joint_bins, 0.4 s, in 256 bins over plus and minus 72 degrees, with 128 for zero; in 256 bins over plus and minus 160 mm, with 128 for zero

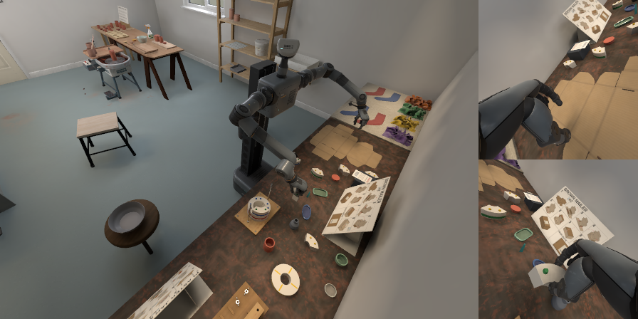R joints 62 94 -82 101 118 -31 -31, 565 -403 930, 0 2 -100, 82 57 1, 14, tips 16 26 123, 25 67 125, 6 45 63, -14 43 56. L joints 13 94 -32 86 127 -39 -48, 518 540 907, 3 -4 -100, -90 44 -5, 31, tips 16 -14 123, 26 -78 125, 6 -44 75, -13 -40 66. Torso joints 683. Base. Camera 788 -1113 1859, -48 50 -72, 69 72 4

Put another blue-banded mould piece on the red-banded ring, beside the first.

115 144 135 119 159 121 95 0 128 128 128 128 128 128 128 128 128 128 128 128 128 128 128 128 128 128 128 82 128 128 128 128 128 128 128 128 128 128 128 128 128 128 128 128
